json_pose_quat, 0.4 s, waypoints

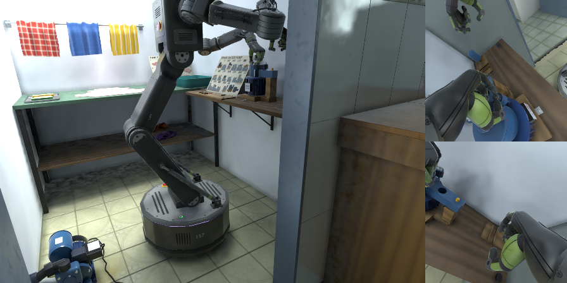R 473 -185 1036, 0 0 -100, 99 14 0, 23, tips 17 21 106, 17 73 107, 6 44 74, -10 40 66, -21 39 60. L 496 69 968, 0 1 -100, -9 100 1, 7, tips 18 -31 106, 18 -62 108, 6 -44 66, -10 -39 59, -21 -39 53. Base. Camera -329 -1296 1027, 35 88 -32, 93 -38 -3
{"right": {"position": [0.473, -0.185, 1.036], "rotation": [0.002, 0.658, 0.753, 0.001], "gripper": 0.023, "thumb": [0.017, 0.021, 0.106], "index": [0.017, 0.073, 0.107], "middle": [0.006, 0.044, 0.074], "ring": [-0.010, 0.040, 0.066], "little": [-0.021, 0.039, 0.060]}, "left": {"position": [0.496, 0.069, 0.968], "rotation": [0.002, 0.047, -0.999, -0.007], "gripper": 0.007, "thumb": [0.018, -0.031, 0.106], "index": [0.018, -0.062, 0.108], "middle": [0.006, -0.044, 0.066], "ring": [-0.010, -0.039, 0.059], "little": [-0.021, -0.039, 0.053]}, "base": [0.000, 0.000, 0.000]}

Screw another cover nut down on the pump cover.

{"right": {"position": [0.473, -0.184, 1.036], "gripper": 0.024, "thumb": [0.017, 0.020, 0.106], "index": [0.017, 0.074, 0.108]}, "left": {"position": [0.495, 0.071, 0.968], "rotation": [0.000, 0.448, -0.894, -0.006], "gripper": 0.008, "index": [0.018, -0.064, 0.108], "middle": [0.006, -0.044, 0.068], "ring": [-0.009, -0.039, 0.060], "little": [-0.021, -0.039, 0.055]}}
